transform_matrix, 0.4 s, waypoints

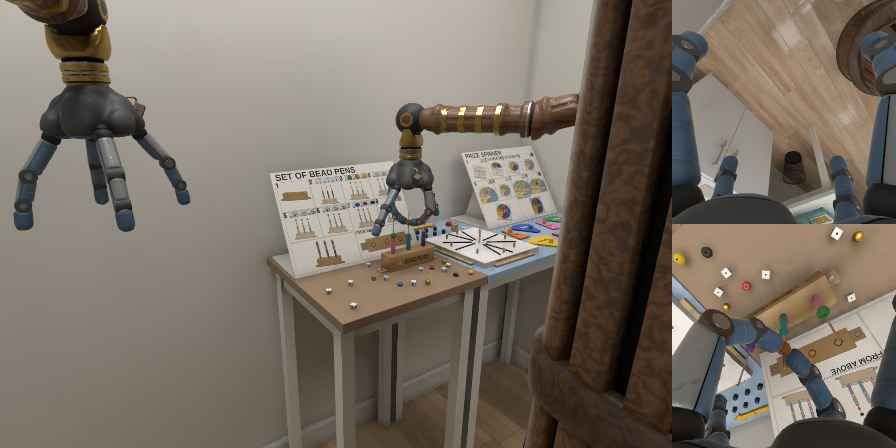R 601 -106 919, 0 0 -100, 94 35 0, 12, tips 0 -15 162, 137 0 165, 0 16 164, -134 0 166. L 420 572 1090, 0 0 -100, 26 -97 0, 195, tips 0 110 179, 110 0 179, 0 -110 179, -110 0 179. Base. Camera -261 470 1225, 89 -37 -28, -39 -92 -2
right matrix: -0.346 0.938 -0.003 0.601 0.938 0.346 -0.001 -0.106 0.000 -0.003 -1.000 0.919; gripper: 0.012; thumb: 0.000 -0.015 0.162; index: 0.137 0.000 0.165; middle: 0.000 0.016 0.164; ring: -0.134 0.000 0.166
left matrix: 0.965 0.262 -0.002 0.420 0.262 -0.965 0.001 0.572 -0.002 -0.001 -1.000 1.090; gripper: 0.195; thumb: 0.000 0.110 0.179; index: 0.110 0.000 0.179; middle: 0.000 -0.110 0.179; ring: -0.110 0.000 0.179
base: 0.000 0.000 0.000

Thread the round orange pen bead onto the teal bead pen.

right matrix: -0.346 0.938 0.000 0.600 0.938 0.346 -0.001 -0.106 0.000 0.000 -1.000 0.891; gripper: 0.008; thumb: 0.000 -0.014 0.162; index: 0.134 0.000 0.167; middle: 0.000 0.014 0.163; ring: -0.135 0.000 0.166
left matrix: 0.965 0.262 -0.003 0.420 0.262 -0.965 0.001 0.572 -0.003 -0.001 -1.000 1.090
